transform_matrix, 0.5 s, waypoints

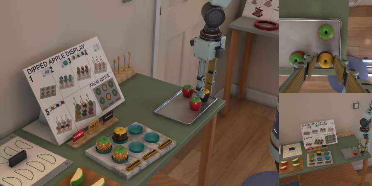R 485 41 61, 0 0 -100, -61 -79 1, 50. Base. Camera 687 1727 918, 4 -88 -47, -100 -6 3
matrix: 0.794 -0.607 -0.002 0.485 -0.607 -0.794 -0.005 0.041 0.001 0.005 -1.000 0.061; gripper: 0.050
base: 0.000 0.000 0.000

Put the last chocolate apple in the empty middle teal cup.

matrix: 0.795 -0.606 -0.002 0.520 -0.606 -0.795 -0.005 0.097 0.001 0.005 -1.000 0.131; gripper: 0.042
